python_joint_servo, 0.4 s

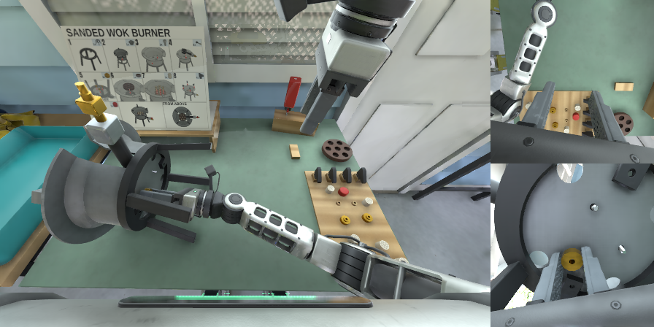R joints 18 4 -65 89 130 -22 -55, 301 233 137, 9 98 19, 59 10 -80, 25. L joints 133 -13 -108 75 135 -86 154, 351 -108 325, 3 14 -99, 98 -22 0, 44. Torso joints 419. Base. Head 0 52. Camera 115 0 496, 62 0 -79, 0 -100 0
right.servo_j([0.315, 0.077, -1.126, 1.553, 2.270, -0.380, -0.958])
right.gripper.move(0.025)
left.servo_j([2.315, -0.227, -1.886, 1.315, 2.353, -1.506, 2.689])
left.gripper.move(0.044)
torso.move(0.419)
base.move(0.000, 0.000, 0.000)
head.move(0.000, 0.908)

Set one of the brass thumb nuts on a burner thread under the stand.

right.servo_j([0.352, 0.090, -1.171, 1.546, 2.389, -0.356, -0.366])
right.gripper.move(0.035)
left.servo_j([2.315, -0.226, -1.887, 1.317, 2.353, -1.504, 2.689])
head.move(0.002, 0.906)
